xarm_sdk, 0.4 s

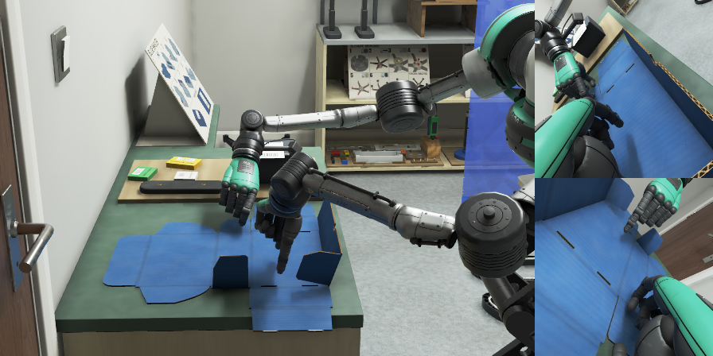R 632 -162 2, 21 18 -96, -3 98 18, 27, tips 15 17 107, 16 76 108, 7 43 74, -10 40 66, -22 39 60. L 556 59 39, 17 -3 -98, -1 100 -3, 52, tips 15 -1 125, 15 -93 126, 6 -43 74, -10 -40 66, -22 -39 60. Base. Camera 591 1396 682, -1 -94 -35, -100 1 -1
right.set_servo_cartesian([632.5, -162.4, 1.8, 169.4, 12.3, 179.3])
right.set_gripper_position(241)
right.move_thumb(15.3, 17.4, 106.7)
right.move_index(16.2, 76.2, 107.6)
right.move_middle(6.6, 43.0, 73.8)
right.move_ring(-9.9, 40.0, 66.3)
right.move_little(-21.6, 38.8, 60.0)
left.set_servo_cartesian([555.7, 59.1, 39.5, -178.3, 10.0, -179.1])
left.set_gripper_position(459)
left.move_thumb(14.9, -1.1, 124.6)
left.move_index(14.7, -92.7, 125.8)
left.move_middle(6.2, -43.3, 74.1)
left.move_ring(-9.9, -40.0, 65.7)
left.move_little(-21.7, -39.3, 59.6)
base.move(0.0, 0.0, 0.0)

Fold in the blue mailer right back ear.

right.set_servo_cartesian([632.5, -134.8, -2.7, 169.2, 12.1, 179.2])
right.set_gripper_position(242)
right.move_thumb(15.7, 17.4, 107.0)
right.move_index(15.7, 76.2, 107.8)
right.move_middle(6.6, 43.0, 73.4)
right.move_little(-21.6, 38.9, 59.5)
left.set_servo_cartesian([557.0, 84.6, 23.2, -178.3, 10.0, -179.1])
left.set_gripper_position(457)
left.move_thumb(15.0, -1.2, 124.6)
left.move_index(14.8, -92.7, 125.8)
left.move_middle(6.2, -43.3, 74.2)
left.move_little(-21.5, -39.3, 59.7)
base.move(0.0, 0.1, 0.0)
